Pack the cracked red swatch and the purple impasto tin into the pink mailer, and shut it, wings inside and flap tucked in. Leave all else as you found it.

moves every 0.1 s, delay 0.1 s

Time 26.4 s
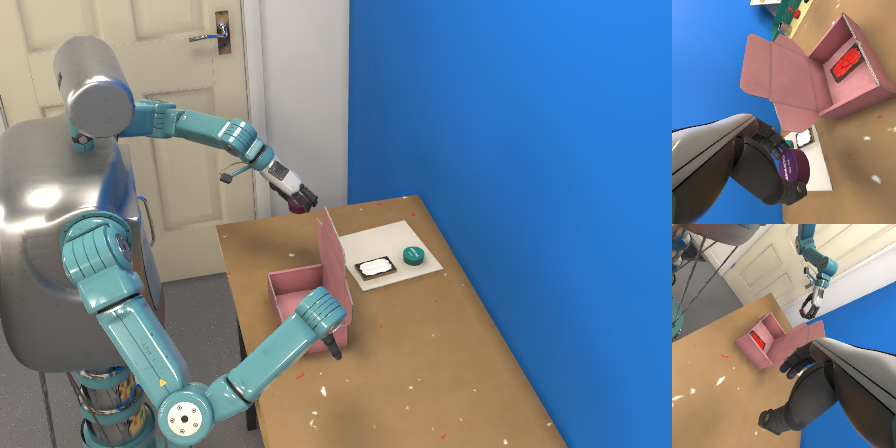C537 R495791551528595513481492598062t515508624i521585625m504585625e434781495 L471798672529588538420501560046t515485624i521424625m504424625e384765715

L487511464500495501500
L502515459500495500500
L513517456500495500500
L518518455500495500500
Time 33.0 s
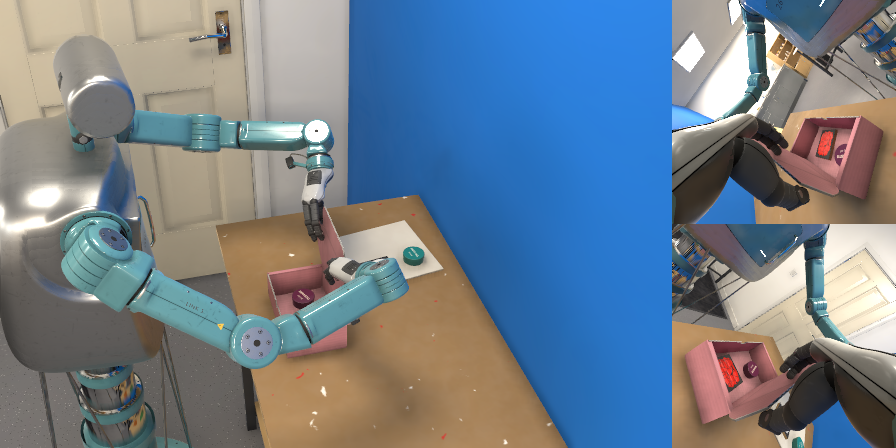C537 R501801596503592540438471572062t515508624i521585625m504585625e458772527 L487801650522592467518529594062t515492625i521414625m504415626e415763695

R494501500502517500500 L495501498498483499500
R494500500502517500500 L495500497497483499500m499500500
R494500500503517501500 L495500496497483499500
R493500501503517501500 L495499495498483499500
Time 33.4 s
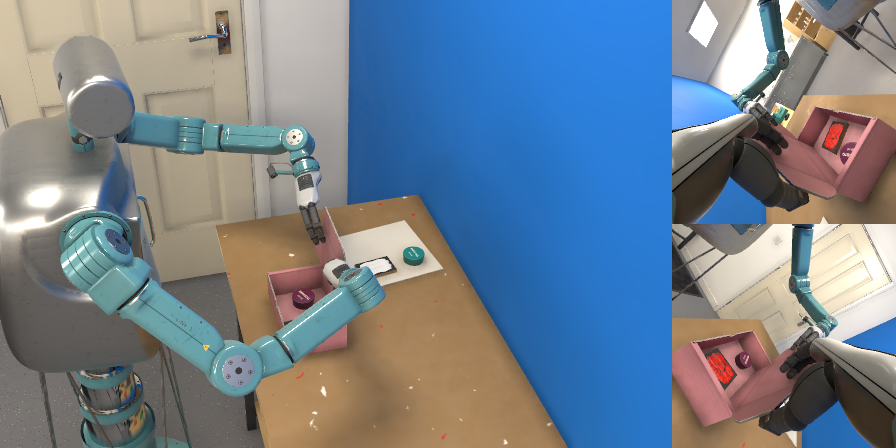C537 R499802596514591540457469585062t514508624i521585625m505586625e450779518 L485802649531591472495531595062t514492624i521414625m505415626e404769702

R493499503503517501500m499500500 L495499494498483499500t502500500m499500499
R493499504503517500500 L496499493497482499500t502499500e481501511
R492499506503517501500t502501500 L496499492496482499500
R491499508503517501500 L496499489496483499500t503499500m499498500
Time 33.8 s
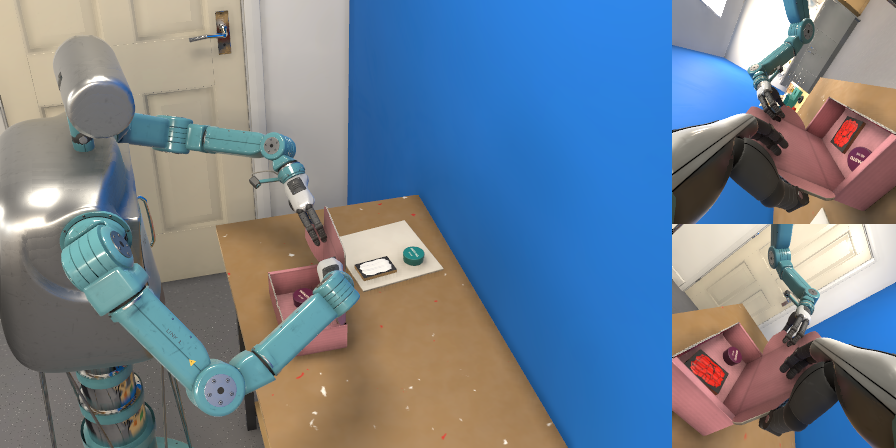C537 R497802597523589539480465592062t514508624i521585625m505585625e442785513 L484802647539590478472534590062t514493624i521414625m504416625e395770706

R491499512503516501500m499501500 L498499485496485499500
R491499516503513501500t503502500 L500499482496488500500t503498500
R492499519503509501500 L502499479497491500500t503497500m500498501
R494500518502505500500t503504500 L503500481498495499500m500500501
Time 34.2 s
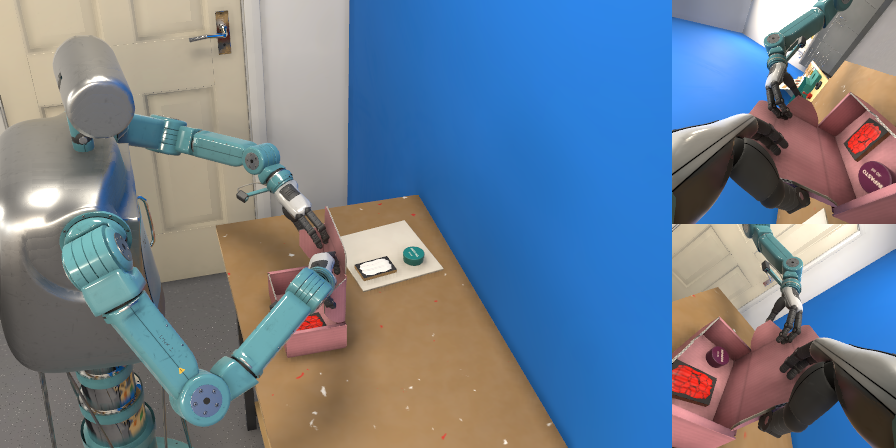C537 R493801601530588536502461592064t514506624i521585625m504585625e435790512 L483801641544588482453539579065t515494624i521414625m503414625e392772707

R499500504501500500500t502505500 L501500496500500500500t502496500
R504499488499495500500 L498499514502504501500t502495500m501501500
R508497481497491499500t501504500m501500500 L498497521503508501500
R508495482497488499500t501504500 L499495519503512500500
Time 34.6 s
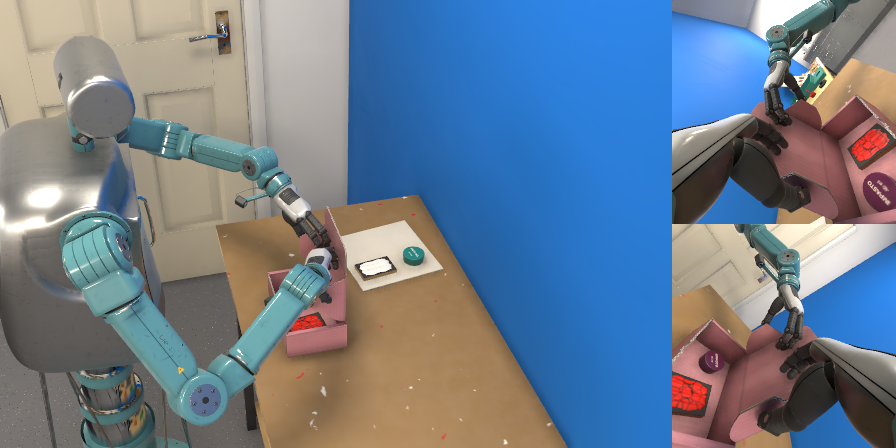C537 R493801603530588537503460592062t516508624i521585625m504585625e435791513 L483801639544588483452539579063t516492624i521414625m504414626e392773706

R507491487498485498500t500503500 L500491515502515500500
R506486491499484497500t500501500 L501486511502516499500t500499501
R505482494500486495500t499498500 L501482507502514495500t499501500
R503480497502489492500 L501480504502512491500t498502500
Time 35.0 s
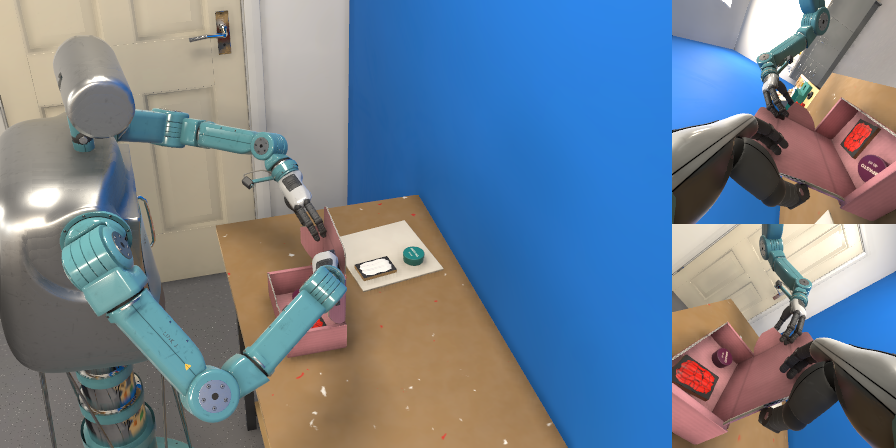C537 R496797597525588540483463591059t517511624i521585625m505585625e441784510 L483797646541588478469536588060t517489624i521414625m504415625e394767709

R502479499504492488500 L501479502503509487500
R502478501506494485500t499499500 L502478501502506485500
R502478501507494484500 L502478500502505484500e494497504
R502479501507495484500 L502479500502505483500t500501500e494498504
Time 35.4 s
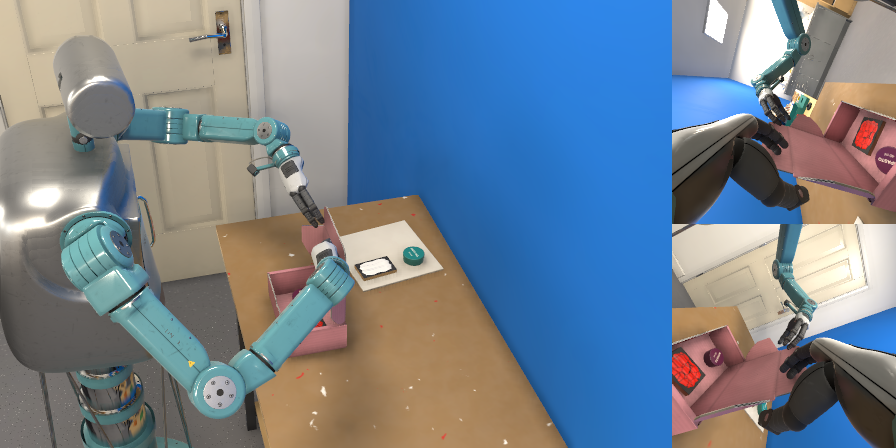C537 R497788597533581548465463586061t516509624i521585625m505585625e444782510 L484788647553581474489537592061t515491624i521414625m504415625e394766710

R502479501507495485500 L503479499502505482500
R503481502506495485500 L504481500502505483500
R507484504507495484500 L508484500502505483500
R512490506507495484500 L512490501502505483500
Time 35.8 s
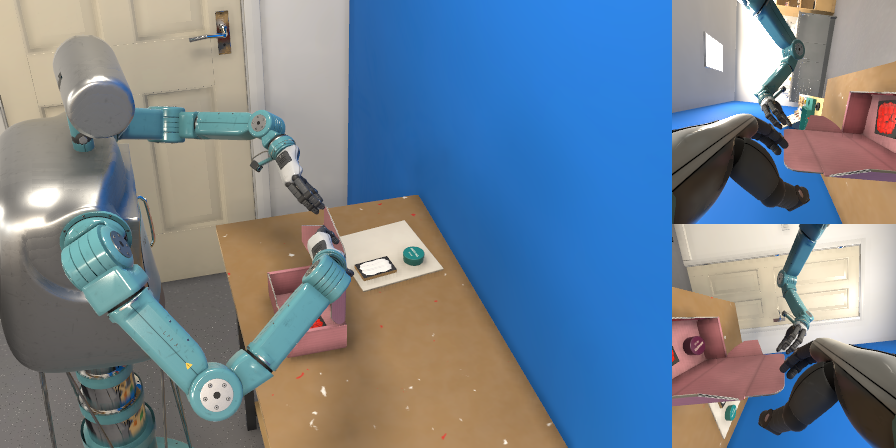C537 R499778598546566559450465579061t515509624i521585625m505585625e443783509 L486778647570566472505535594062t515491624i521414625m504415625e392766711

R517497507507495484500 L517497501502505483500
R520501509507496484500 L522502502502505483500
R522504510507496484500 L525505503502504483500
R521505509506496485500 L523504503502504484500
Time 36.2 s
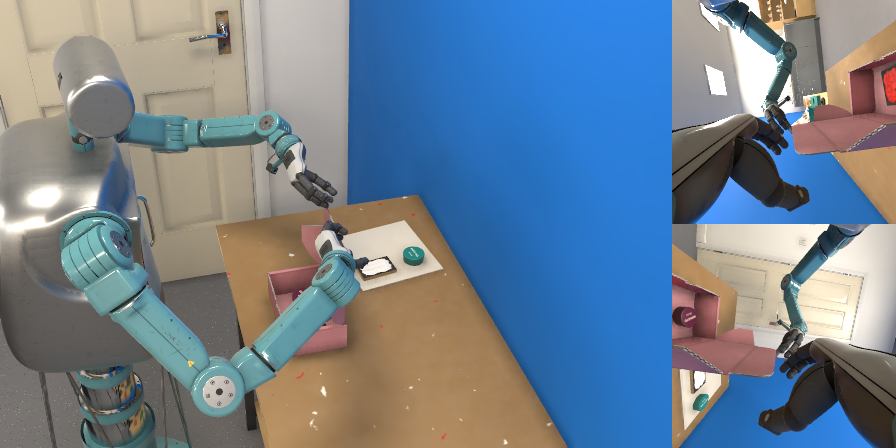C537 R505775601555547569436471571061t515509624i521585625m505585625e443784514 L493775647582548468520529594062t515492624i521414625m504415625e395772706

R513503506504497490500 L514503502501502489500
R505501502 L505501500
hold
hold
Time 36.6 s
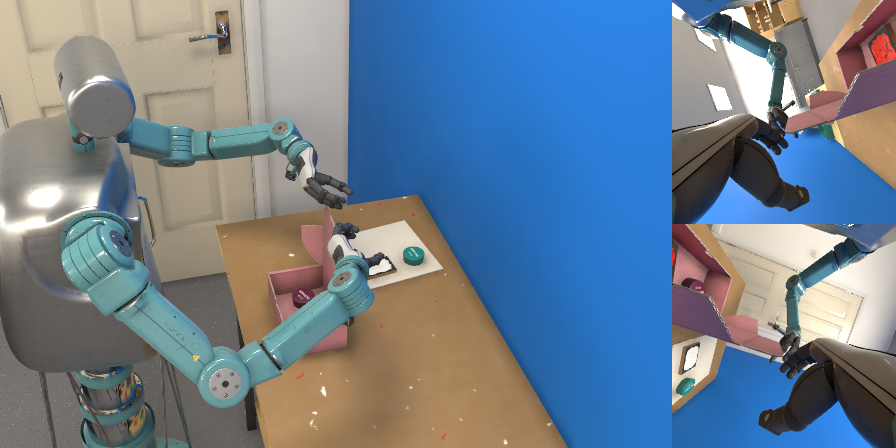C537 R512776604558535574429476567061t515509624i521585625m505585625e445785520 L500776648587535465528524593062t515492624i521414625m504415625e398776700

R494505498500500498500 L494505499501500498500
R487509497501500496500 L488509497502500496500
R482507495502500494500 L482507495502500493500
R479504494502500492500 L479504494502500492500e479508505
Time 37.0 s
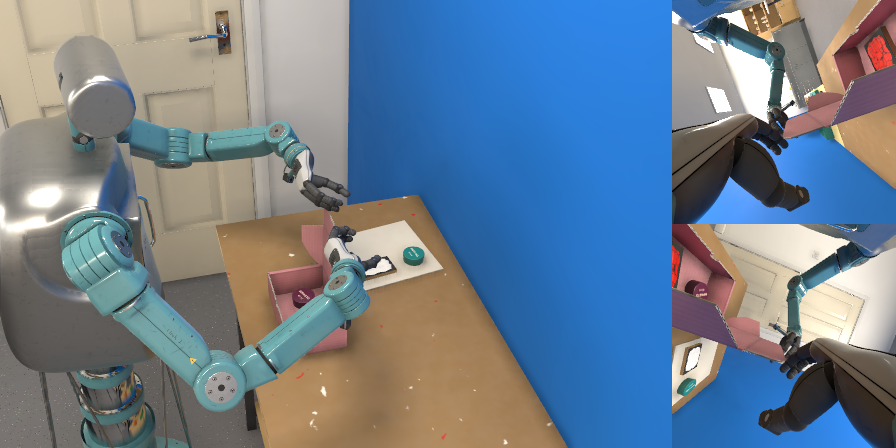C537 R509778603559533574429478567061t515509624i521585625m505585625e442787518 L497778647588533466528522593062t515492624i521414625m504415625e396777700

R478503494502500491500 L478504495502500492500e477507505
R478504495502500491500 L478504494502501492500i500501500e477508503
R479505494502500491500 L478505494503501491500i501501500e477509501
R479506494502500490500i501499500 L479506494503500490500e476510499
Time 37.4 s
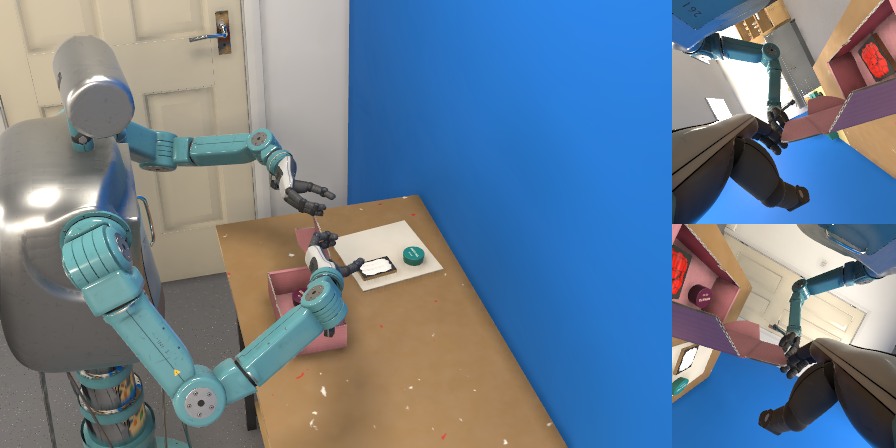C537 R500778601563522575427485566062t515509624i520586625m505585625e433792514 L488778645591523466531516594062t515492624i520414625m504415625e386781702

R479508495502500490500 L480508495503500490500e476510497
R480511495502500491500 L480511495503500491500e477510496
R482514495502500492500i502498501 L482514495502500492500i502501500
R484517495501500494500 L484517496502500494500
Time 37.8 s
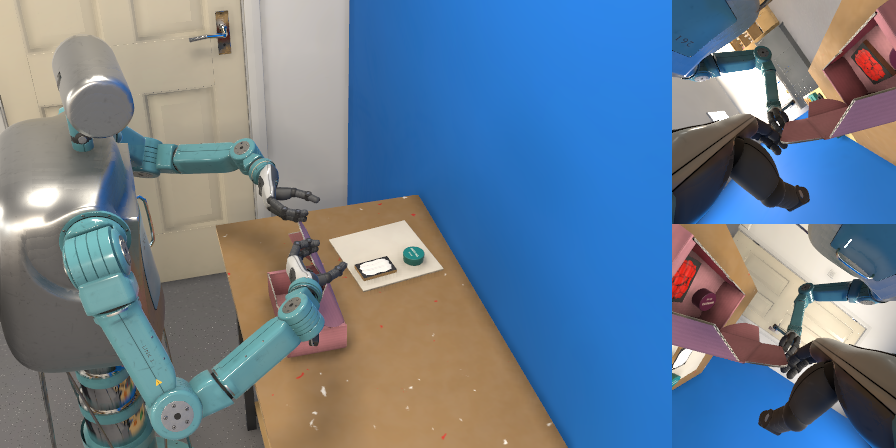C537 R491780598565511575425492566062t515509624i520586625m505585625e422796510 L479780642594511467532508594062t515492624i520414625m504415625e376785701

R487520496500500496500i503497501 L487520497502500496500i503502500
R491521496 L490522499
R494521496499500501500i503496500 L492522500500500502500i502503500
R496521496498500504500 L494520501499500505500
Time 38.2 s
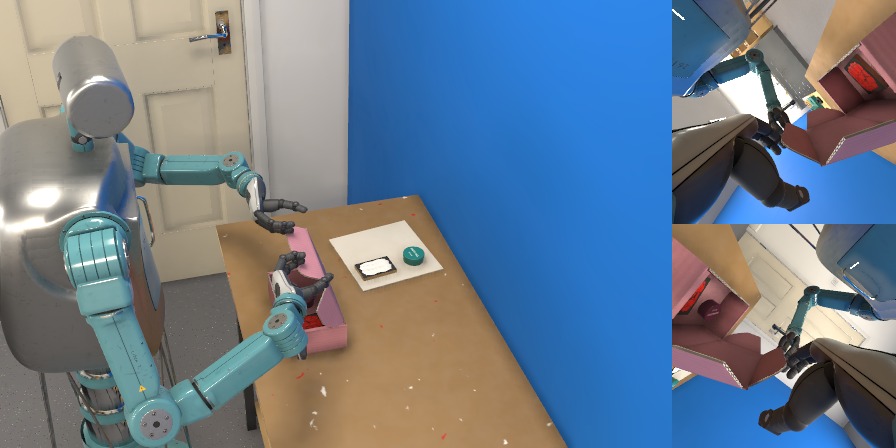C537 R484787596566506575425496566062t515509624i521587626m505585625e413798509 L473787641594505467533504594062t515492624i521414625m504415625e368789698

R498519496497500508500 L497518502499500508500
R501516497496500512500 L500516503498500512500i501502501
R504514497496500515500 L502514504496500516500e506491511
R505512497495500517500i500498500 L503512505496500517500i500502501
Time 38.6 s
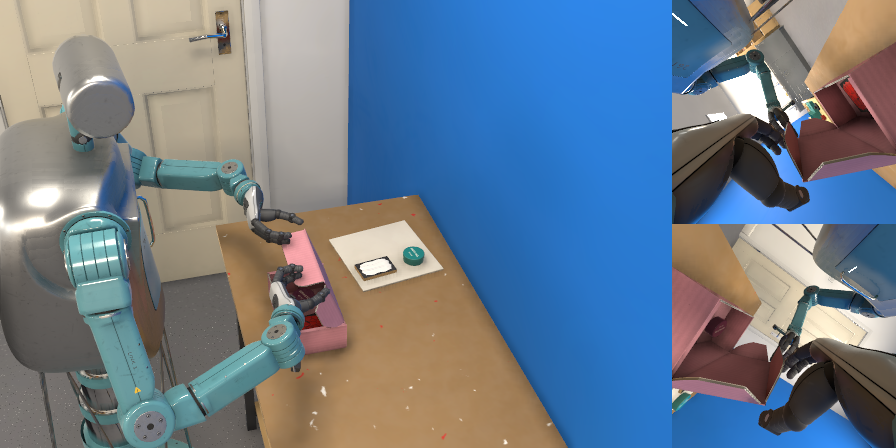C537 R483795595564516575426489566061t515509624i522585626m505585625e412798508 L471795641593516467532511594062t515492624i522415625m504415625e367789698

R504510498495500518500 L503510505496500518500
R504508498495500518500t500499500m500501500 L502508504496500518500t500501500i500501500m500499500
R504503498496501517500i500498500 L502503504495499517500
R503498498496501517500t500498500i500499500 L501498503494499517500i500500499
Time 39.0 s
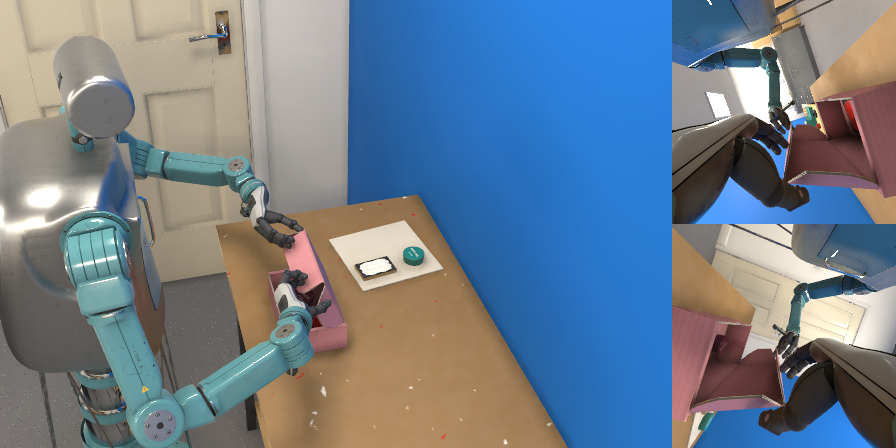C537 R484800594557537573431474567062t515509624i522585626m505585625e417796506 L471800643586537465527525593062t515492624i522414626m504414625e371785702

R502495498496501517500 L500495503494499517500t500501500
R502494498497501517500t500498500i500500499m500502500 L501494502494499516500t500502500i499499499m500498500
R503494498499501517500 L502494503493498515500e509489508
R504494498501502517500t500498500i500501500m500502500 L503494503491498514500t500502500i500499500
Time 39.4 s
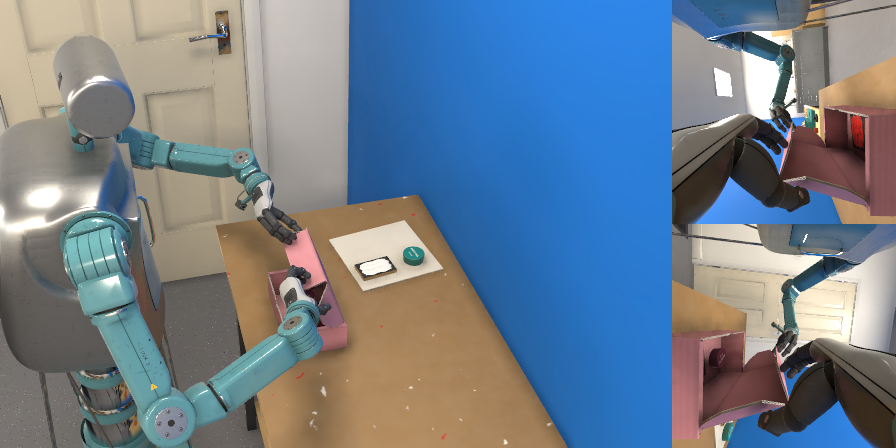C537 R485799593547554570440461570064t515507624i521587625m505586625e422793504 L471799644575554462518539590064t515493624i522413625m504413625e374781706

R506493500504502516500t500498500i500501500m500502500 L505493503489498513500t500502500i500498500m500498500
R508493501506503516500i500501501 L507493504487498511500t500502500i500498501
R510494501507503515500t500498500i500502500m500502500 L509493505486497509500t500503500i500498501m500498500
R511495500508504514500e504500505 L510494504485496508500i500498501m500498500
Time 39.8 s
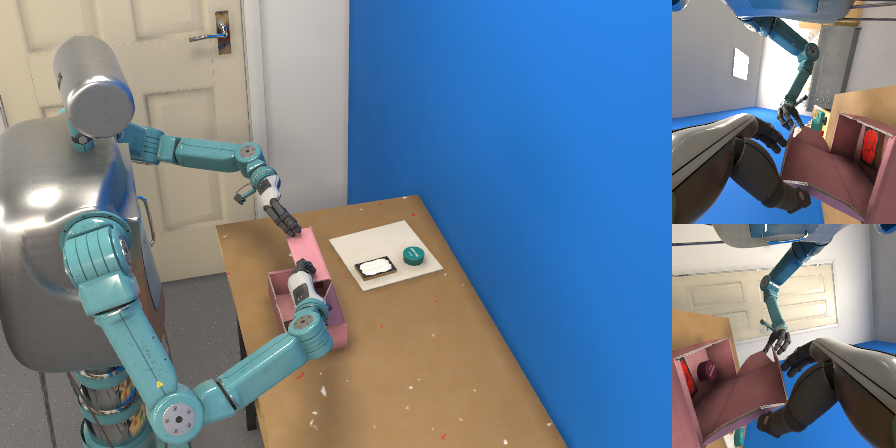C537 R487796592535561572454444569068t515505624i521589625m505589625e426793506 L473796646566561455506555583069t515495624i521410625m504411625e377779706

R511495500509506514500t500498500i499502500m500502500 L510495504485494508500i500499500
R511496501509507514500t500498500 L509496504486494508500
R510497501509506514500 L509497505486493508500t500501500
R509497501508507514500 L508498504486493508500
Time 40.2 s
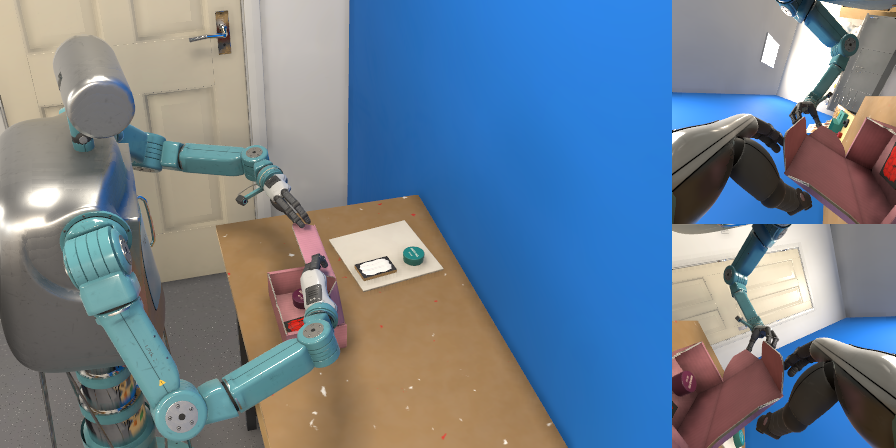C537 R491794593528558577473428564073t515503624i521592625m504591625e426793508 L477794647562558447492572569073t515497624i521408626m504409625e379782703

R505499503508507514500i501499500 L506499500486493508500
R500500505507506513500 L504499496487494508500
R496501509506505512500 L501501491489495508500
R494501512504505510500 L500501486491495506500e496505496
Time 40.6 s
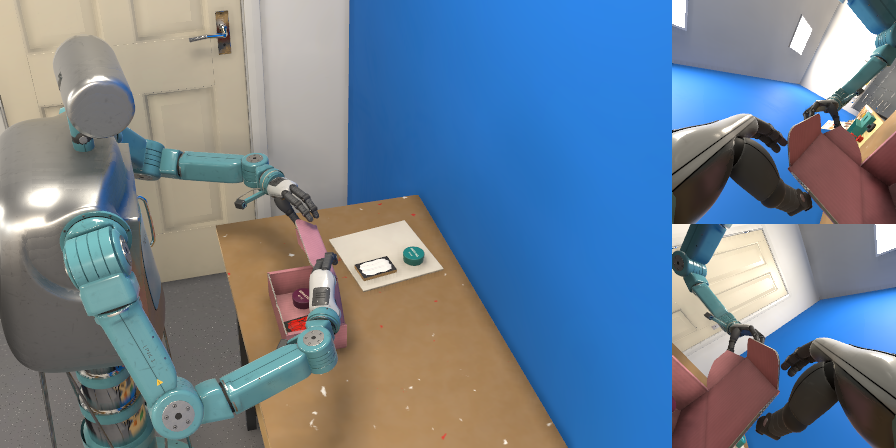C537 R493793594523554581495418556073t515502624i521591625m504591625e423796511 L480793647560554441477582552074t515498624i521408626m504409625e378785700

R492502515503503507500 L500502482494497504500
R492501516502502503500 L501502482497498502500
R495501511 L502501488t501499500
Lt502499500
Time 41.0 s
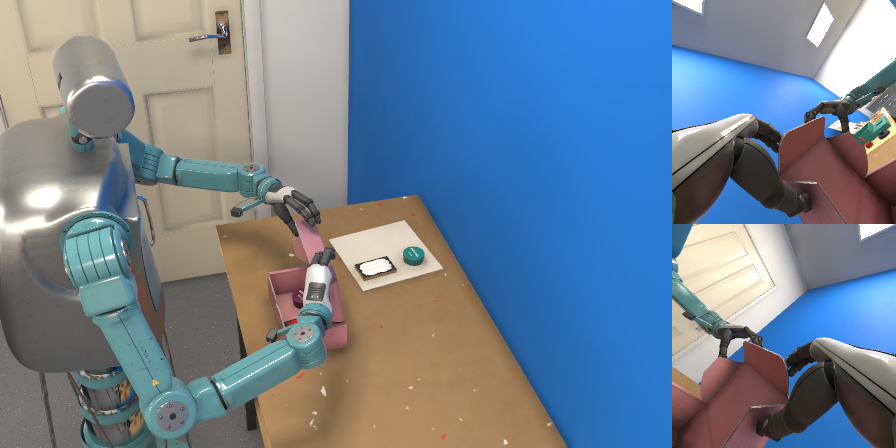C537 R491794600522552582507415552074t514501624i522591625m504591625e420798514 L480794641560552439468585542075t514498624i521408626m504409625e377787698

Rt502502501 L500500499
Lt503498501
R499501501500499499500 L499501499501501499500
R495503501497495495500 L496502497505505497500
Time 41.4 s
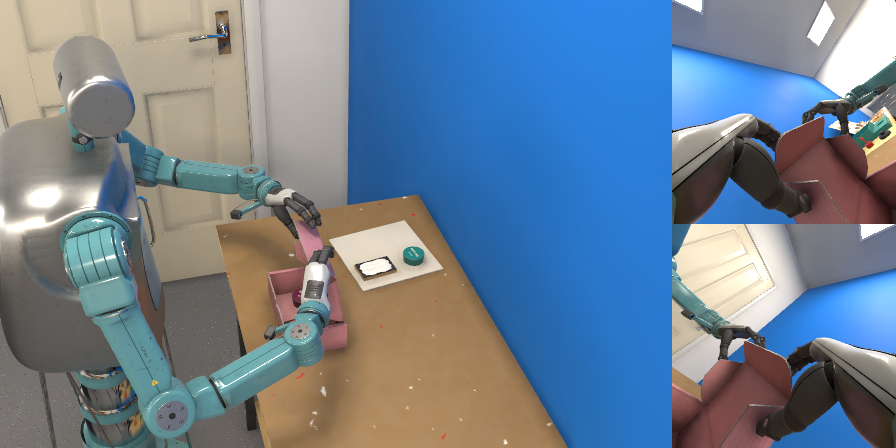C537 R490794601522553582507415552074t514502624i522591625m504591625e420798514 L480794640560553439468585542075t514499624i521408626m504409625e377788698

R491505502494492490500t502502500 L493504494510508494500
R489506502492490488500 L491507493513510493500t503498500
R487507501493489487500 L489508492513511493500
R485510499494488487500t502501500 L487510493511512492500
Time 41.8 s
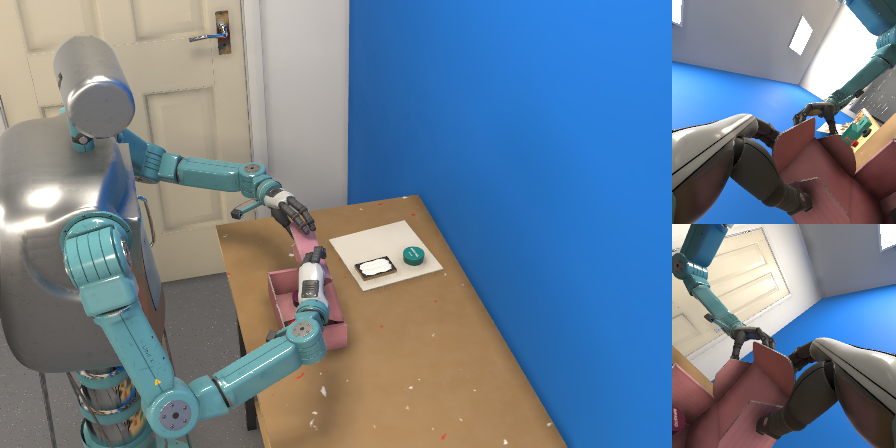C537 R487796601521556580491420559073t515503625i522591625m504591625e422797513 L477796638558556441479580556074t515498625i521408626m504409625e378786699

R483513498496487487500 L485512493510513491500
R483515497497487487500t502501500 L484514494509513491500i500501500
R483516497497487488500 L483516495509513491500
R484518497496486488500 L484518495509513491500
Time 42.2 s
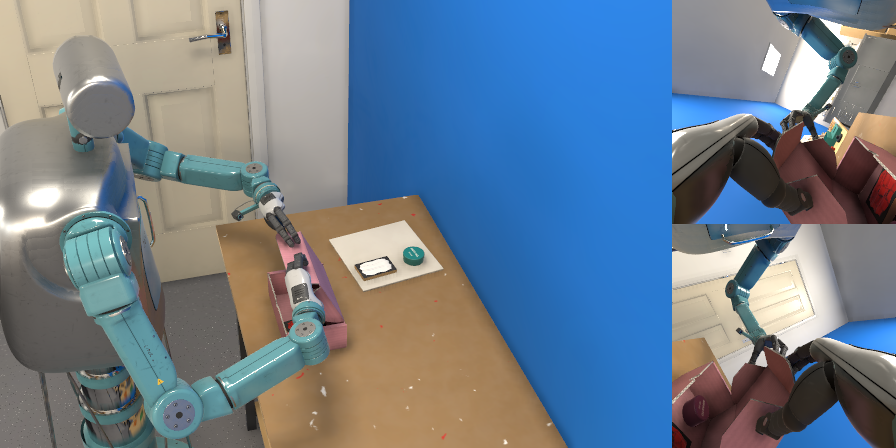C537 R480800600518558579465428560073t515503624i521591625m504591625e423796512 L471800635554558440501572570074t516498624i521408626m504409625e379785700

R485519497496486488500 L486519495509513491500e506498500
R487519497496487488500i499500500 L488519496509513492500t500498500
R489518497495488489500m500501500 L489518498508512494500m500499500
R492515496495490492500 L493513500505510499500t499499500i501500500
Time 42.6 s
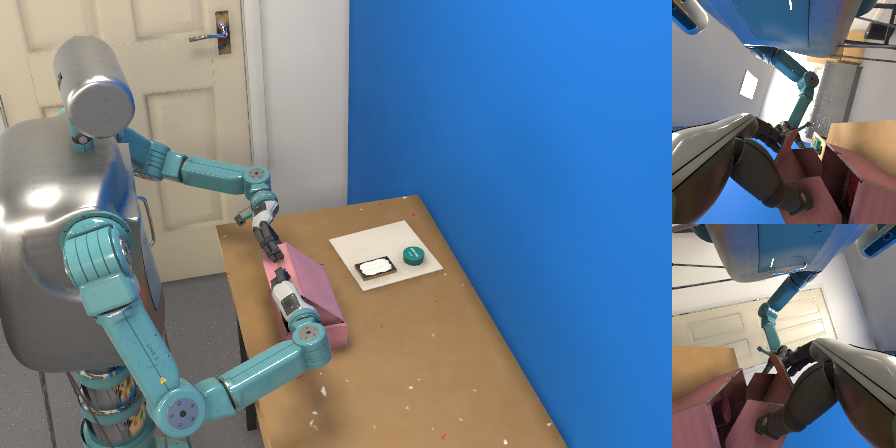C537 R473808599513560579442440555074t516502624i521591625m504591625e425795511 L464808633550560438523560577074t517498624i521409625m504409625e381785700

R495509495496492496500t500501500i500501500 L497508503501507505500m500498500
R498505494496495500500 L500502506497505511500i500499500m500499500
R501502494495497503500t500500501i501501500m500501500 L502498508494503515500t499500500m500499500
R502500494495497504500t500500501 L503496509493502517500
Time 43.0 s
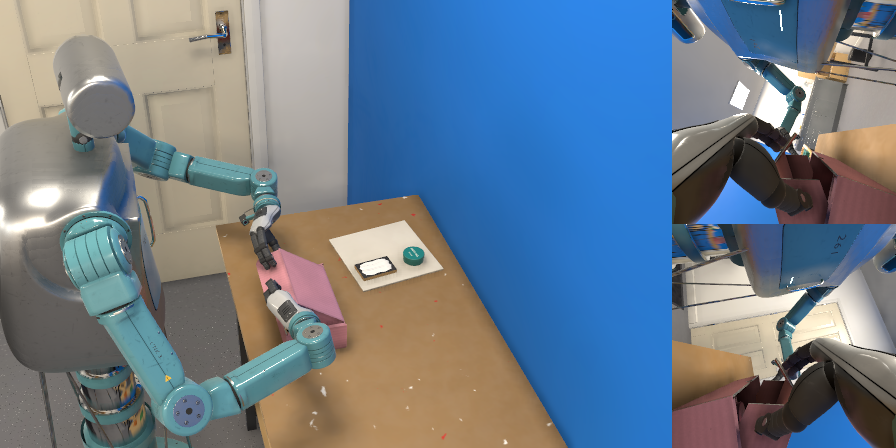C537 R471813596508564576431448551075t516502624i520593625m504592625e428794511 L462812634540564434529560575075t516498624i522408625m504408625e385784699

R502500494496497504500t499498500i501500501m500502500 L504497509493501517500t500501500i500498500m500499500
R502500494497499503500i501500501 L504498508493499516500t500502500
R501500495498500503500t499497500i501501501m500502500 L503499507493496515500t500503500i500498500m500498500
R500501496500501504500t500498500 L504500506494492513500
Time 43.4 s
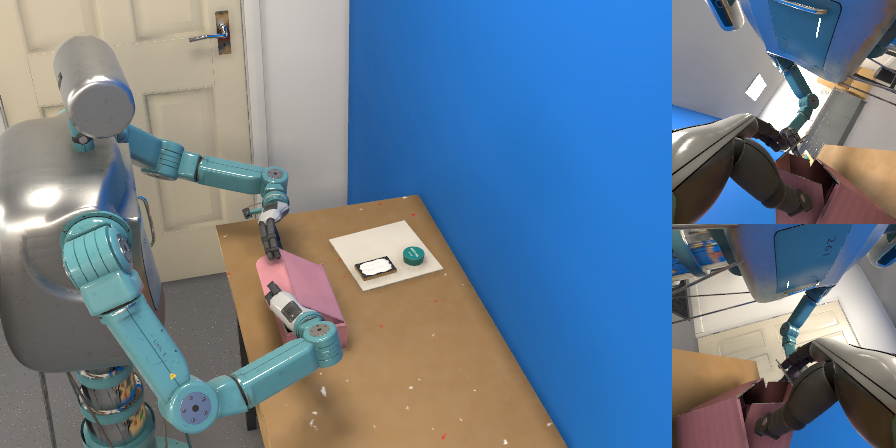C537 R471813594502569572433448552078t515501625i521595626m504593625e431792510 L462811638523564427513573568077t515499624i521407626m504407625e390783697

R500502497501502504500t500498500i500501500m500502500 L504502505495488511500t500503500i500498500m500497500e488502504
R499503498501503504500 L503503503495486510500e483503505
R499503498502503504500t500498500i500501500m500503500 L502503503495485509500t500502500i500498500m500497500
R499504497504502504500 L503504503496485509500
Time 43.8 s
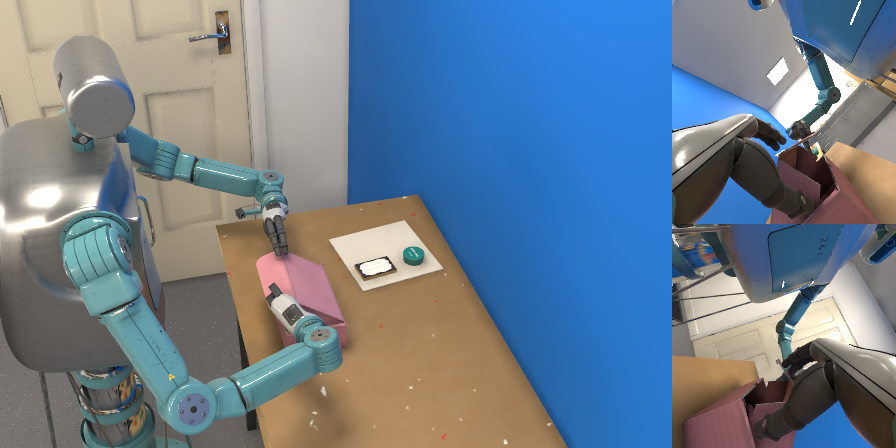C537 R471814592500569573437444553082t515498625i521597626m504595625e430792510 L464811640523562425490578561082t515502624i521405626m504405625e386784698

R499505497506502505500t500498500i500501500 L503506502496485509500t500502500i500498500
R500506497508502506500 L503508502496484510500
R500506497509501507500t500499500m500501500 L503509501496485510500m500499500
R499506498509501507500 L503509499497487508500
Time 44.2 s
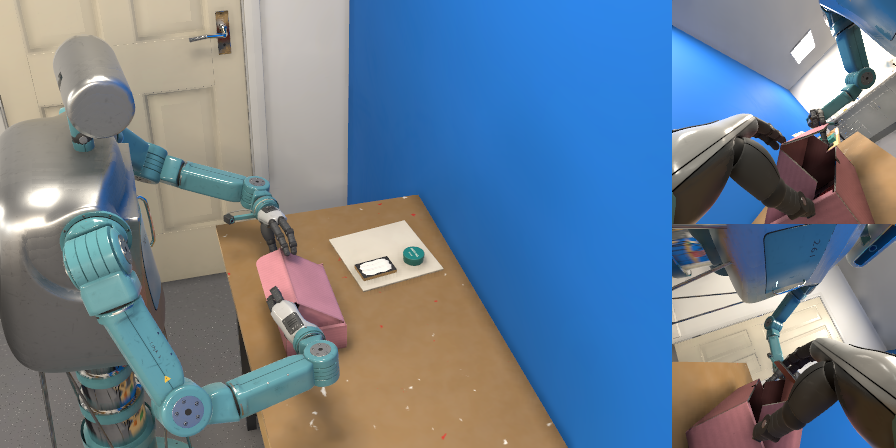C537 R470815591498562578443434550087t515496625i521599625m504597625e427794511 L466814641531561427465579551087t515504624i521402625m504403625e377786699

R499506501508501506500 L503508497498490506500
R498504505506500504500 L503505493499494504500
R498502508503499502500 L503502490
R498501506i500498500 L502502493501500500500
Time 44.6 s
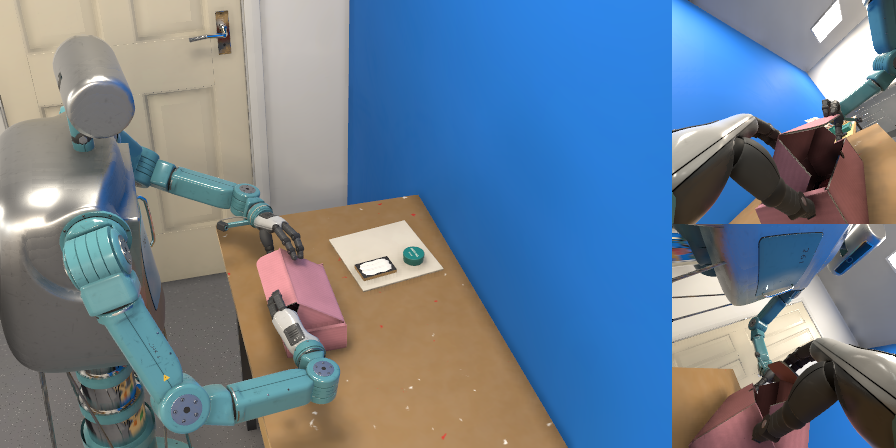C537 R470817592493552585450424542088t515496625i521599625m504598625e426796515 L467817640536562430451576542088t515505624i521402626m504402625e373788698

hold
Lt502497501
R500502503 L500501497
Rt500503500 Lt502496502
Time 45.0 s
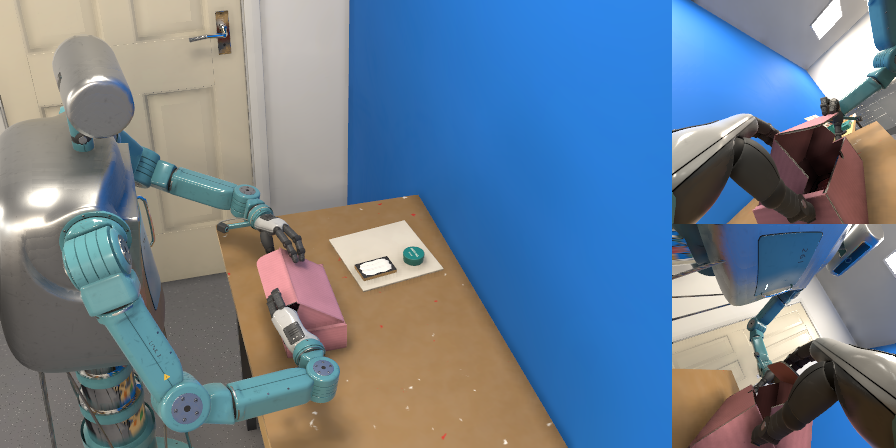C537 R469817593493552585450424542090t515493624i521599625m504598625e426796515 L467817639536563431450575544090t514507624i521402626m504402625e374788698

Rt500504500 Lt503495502
R499501503500500500500i499498500
R499502505496502498500t500504501e498499494 L501501498498500500500t504494501
R498502508491504496500t500505501 L501501498497499499500
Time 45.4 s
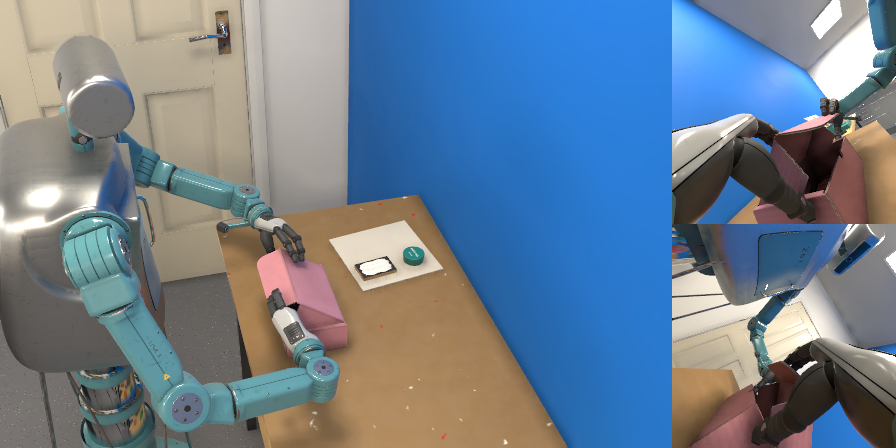C537 R469817593493552585450424542090t515493623i521598625m504598625e426796515 L467817639536564432450575544090t514507624i521402626m504402625e374788698

R498503509488505496500 Lt504494501
R498503509488506497500t500505502i500500501 L500501497
R499504509489507498500 Lt504493501
R500504509489509499500t500506502 L500501496500501500500t504492501
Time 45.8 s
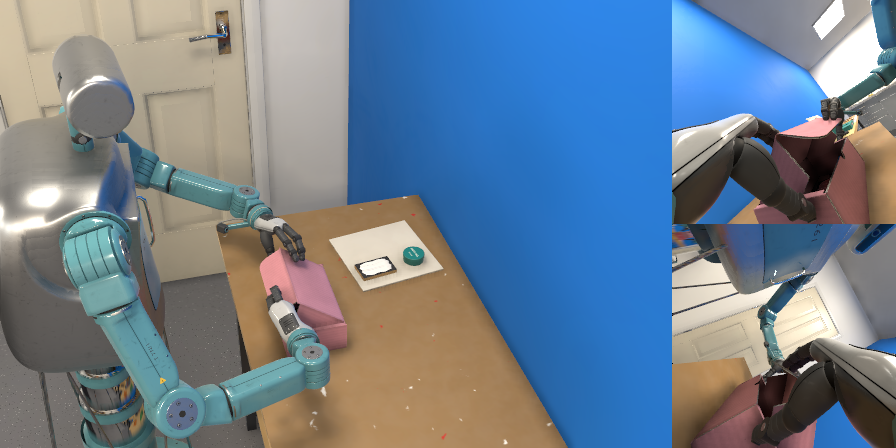C537 R469818595502565576450435557090t515493624i520597625m505600625e424795510 L468817639537562431450576542090t514507624i521402626m504402625e373788697

R502504509490509500500i501500500m499498501 L500501495501502500500e505497503
R502504509490509500500t501507502i501498501m499496501 L501501495502503500500
R502504509490509500500t502508502i500497501m499495501 L501501495502503500500t505492502
R502504508491509501500t502509502 L500501495502503501500
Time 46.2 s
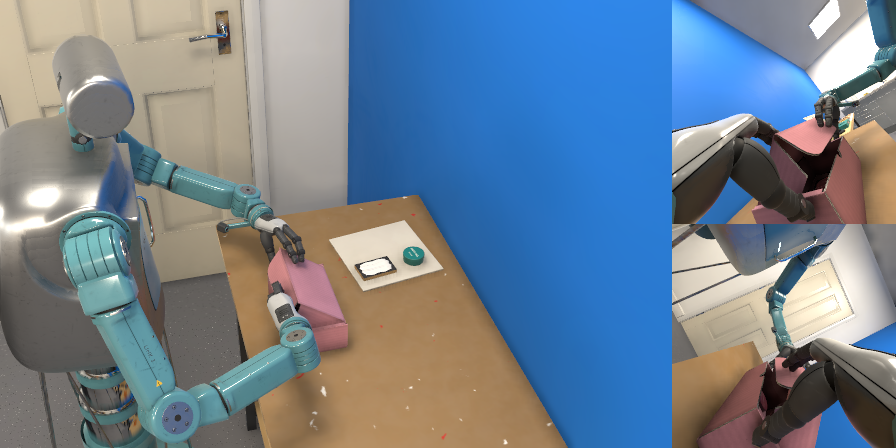C537 R470819597512576564457446573092t513493624i521598626m505602625e422794507 L468817638535565432451574546089t514506624i521402626m504402625e375787699

R502504506494506501500i500498500
Lt506492502
hold
hold
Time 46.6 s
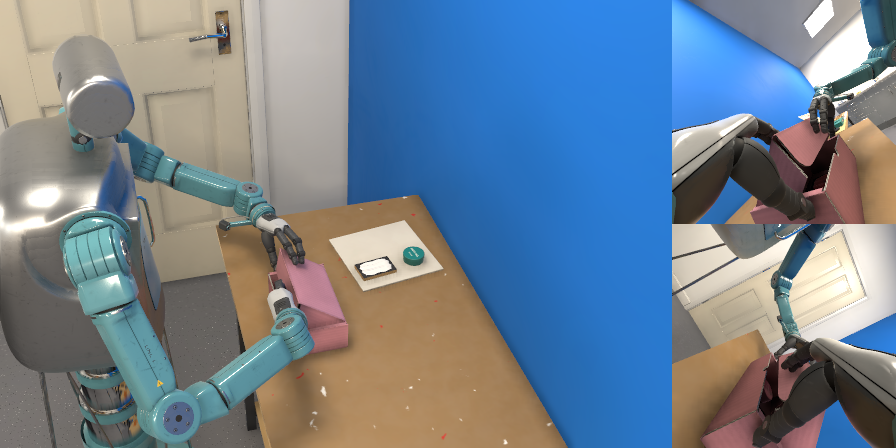C537 R471820598517582555464453580089t513493624i521594627m506600625e423794506 L467817638533567433451572549089t514505624i521401625m504402625e376786700

R500504504495501498500 L500501493504504501500t506492502
R499506506490500495500 L500502490509507502500
R498507506489499493500 L501503490510507503500t507492502
R498506505490498493500 L500503491510507503500
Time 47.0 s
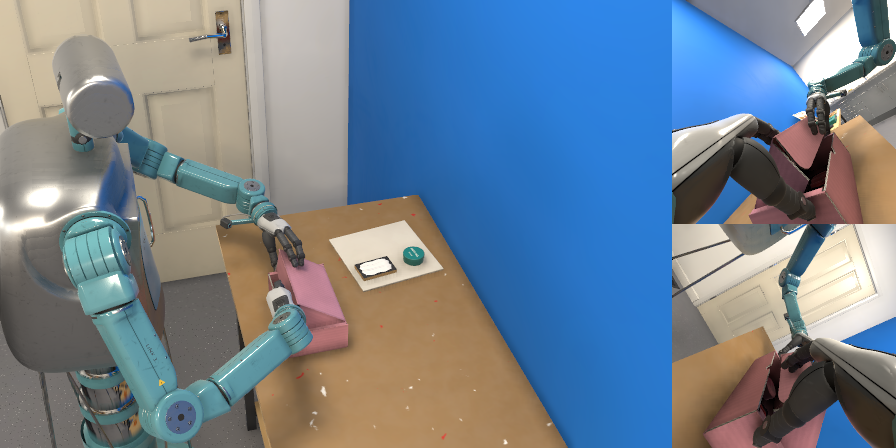C537 R470821599520585549462461584088t513493624i521594627m506598625e424793505 L468818637529572437453568556090t514506624i521401625m504402625e379783702

R497505502492496493500 L498504491510507502500t506490501
R497504498494493493500 L497504492511508502500
R495502493497492493500t502510502i500499500 L497505494512508503500i501502500
R495499490498492494500t502511502i500498500 L497505496513507503500
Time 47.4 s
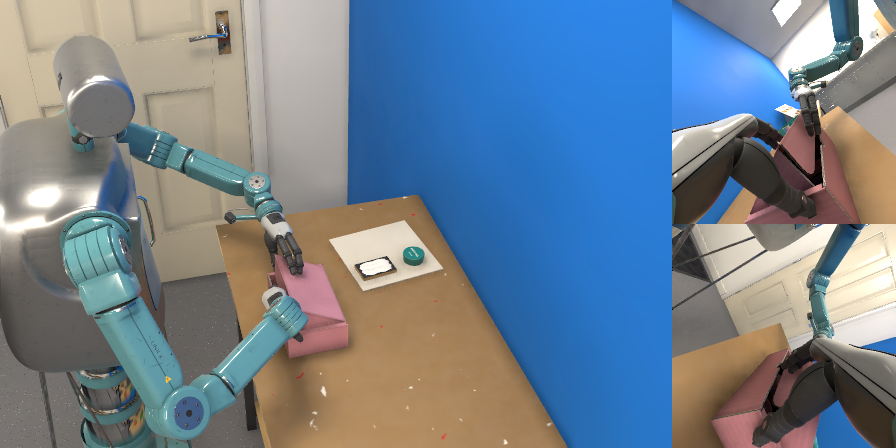C537 R469823598527588539453477585087t513493624i521594627m506597626e427792505 L467819635520582447457556571088t517504625i520400625m504402625e385778705

R494494487499494496500t502511502i500498500m499498500 L496506498515507502500i501503501
R493490485500496498500t501509501i500497500m499497500 L496506499516508502500t501497501
R492488483t500494499i500506499m500502500 L497507499516507503500t499500500i501503501e519482504
R493486483t500491498 L497506499516506503500t496506500
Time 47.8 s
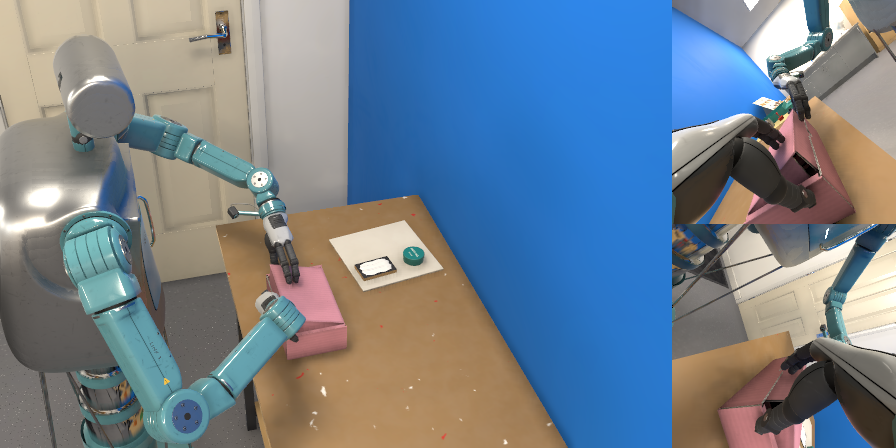C537 R467821593529587540444482581075t515504626i521592627m505596626e427789500 L466821635513592463463539584081t520497625i521400625m504402625e392772707

R495485484i500506499 L498506499515505502500t496507499i501503501
R496485485 L498506499514504502500t496506499
R496487487 L498505499512503502500
R496489489 L499505499510502502500i500502500
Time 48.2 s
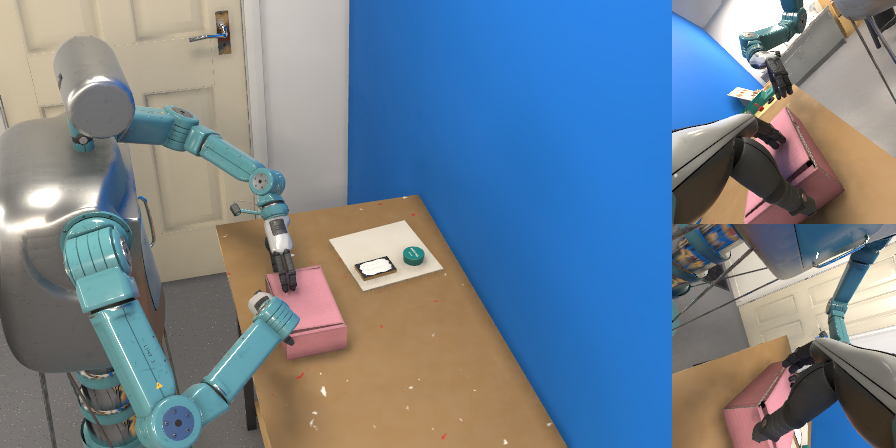C537 R464815586529587540444482580087t515496625i521598626m505598626e425785493 L465824635508598483469519593087t516503625i522402626m504401625e399766707

R498493493500500500500 L499503500506501501500
Li500500499
hold
Li499499500m500502501
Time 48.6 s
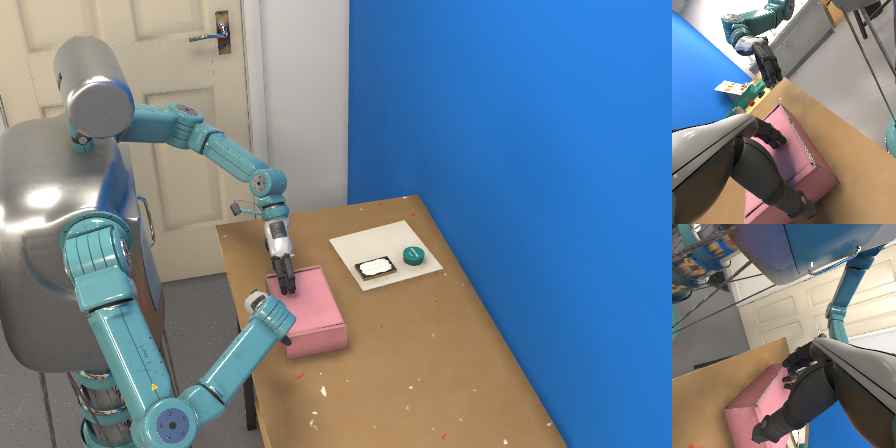C537 R463812583529587540444482581088t515495624i521598626m505598626e424783490 L464825635507599491470510595088t515505625i522404625m504400625e402764706

R500499500 L499501500i499498500m500503501
R499495496 L497492502
R499489492t500498500i500503500m500503500 L495481505t500503500i500497500m501501501
R498486489 L490472510m501498500
R498486488t500497500 L485470515i500497500m500496500
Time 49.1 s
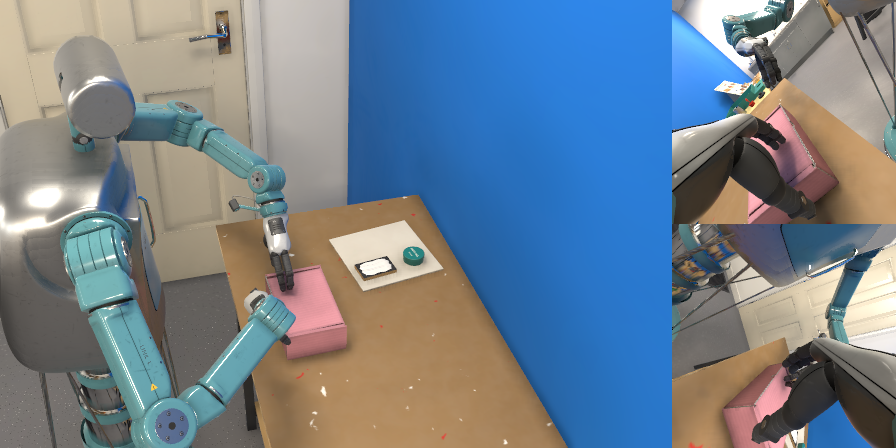C537 R463809581529587540444482581089t515495624i521599625m505599626e424782488 L463821636506599492470509595089t515505625i521401625m504402626e401763708

R499486487t500497500i500502500m500503500 L480470520t500503499i500497499m500495499
R499485487t500497499i500502499 L477470523
R499485487t500496499i500504499m500505500 L475470524t500504499i500496499m500495500
R499487488 L476473522
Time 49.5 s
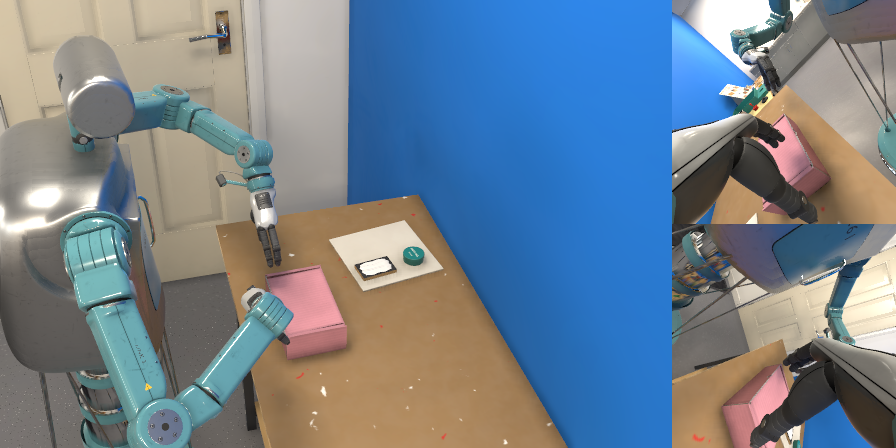C537 R463803576529587540444482580096t515491624i521603625m504603626e424777483 L455808644507599492470509595096t515509624i521398625m504397625e392755716

R500492492 L485483514
L495494505500501501500
hold
hold
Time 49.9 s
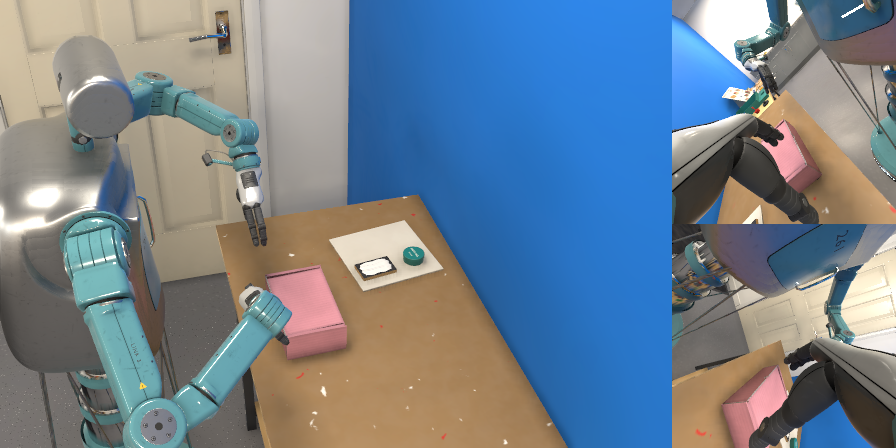C537 R462799572529587540444482580096t515488623i521606624m504606626e423774480 L448800651506599492471509595096t515512623i521394624m504394626e384750721

hold
hold
hold
hold
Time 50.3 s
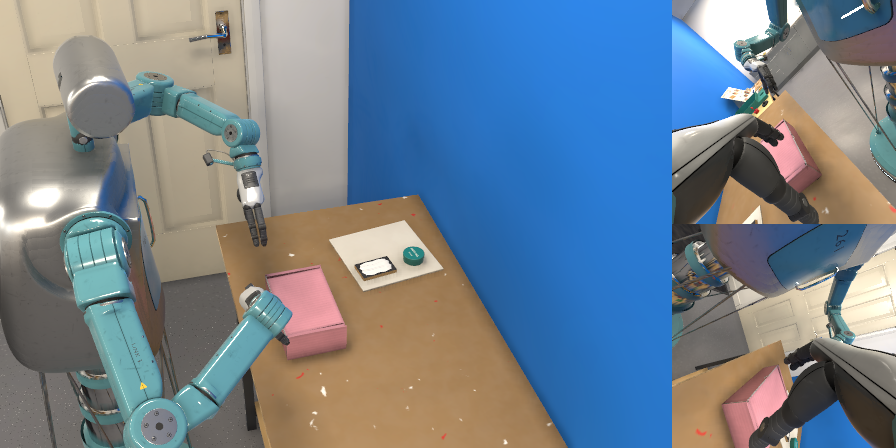C537 R462799572529587540444482580096t515488623i521606624m504606626e423774480 L448800651506600492471509595096t515512623i521394624m504394626e384750721

hold
hold
hold
hold
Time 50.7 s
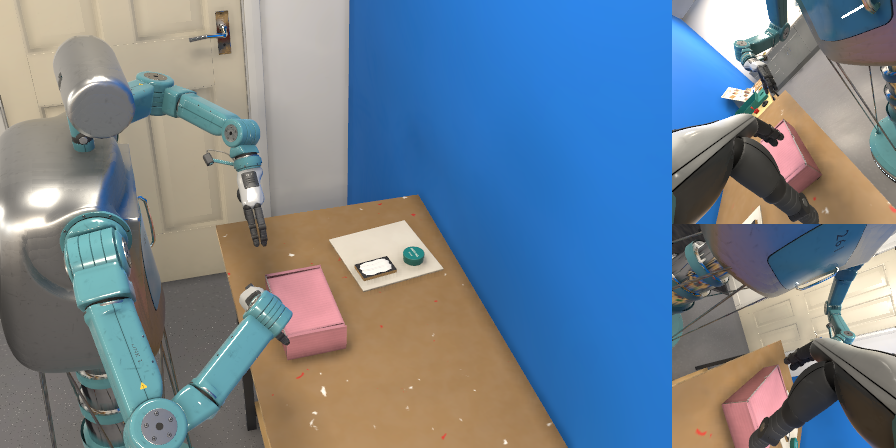C537 R462799572529587540444482580096t515488623i521606624m504606626e423774480 L448800651506600492471509595096t515512623i521394624m504394626e384750721

hold
hold
hold
hold
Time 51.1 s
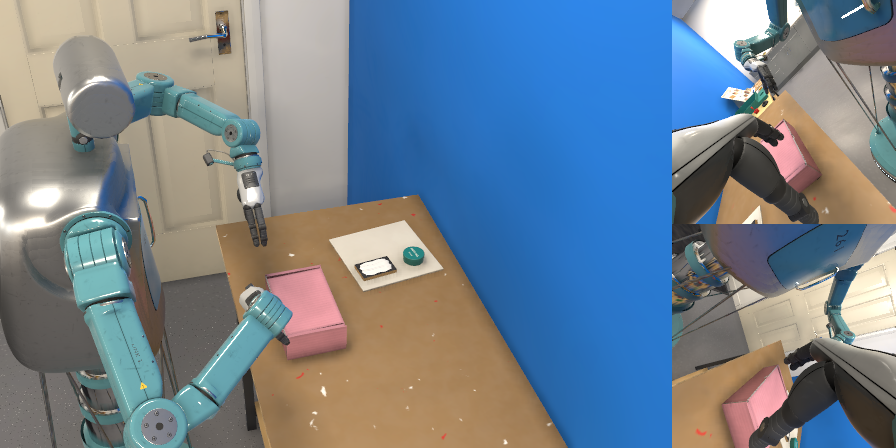C537 R462799572529587540444482580096t515488623i521606624m504606626e423774480 L448800651506600492471509595096t515512623i521394624m504394626e384750721

done
